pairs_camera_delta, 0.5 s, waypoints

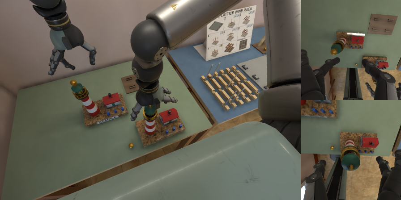R -1 35 539, 3 51 86, 87 -44 23, 126, tips 0 -75 145, 23 102 129, 0 73 147, -23 102 130. L -260 -138 521, -1 54 84, 93 -30 20, 55, tips 0 37 145, 23 -102 129, 0 -36 147, -23 -103 129. Base. Head -21 57. Camera 1530, 0 -54 -84

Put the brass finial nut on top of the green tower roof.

R: position x=-19 y=-24 z=-23 rotation rx=-0.1 ry=-4.3 rz=-6.6 grip=-29 thumb thumb_x=+0 thumb_y=+16 thumb_z=+0 index index_x=+0 index_y=+0 index_z=+0 middle middle_x=+0 middle_y=-20 middle_z=+0 ring ring_x=+0 ring_y=+1 ring_z=+0 | L: position x=+0 y=+0 z=+0 grip=+1 thumb thumb_x=+0 thumb_y=+1 thumb_z=+0 index index_x=+0 index_y=+0 index_z=+0 middle middle_x=+0 middle_y=+0 middle_z=+0 ring ring_x=+0 ring_y=+1 ring_z=+1 | base forward=+0 left=+0 turn_left=+0.0
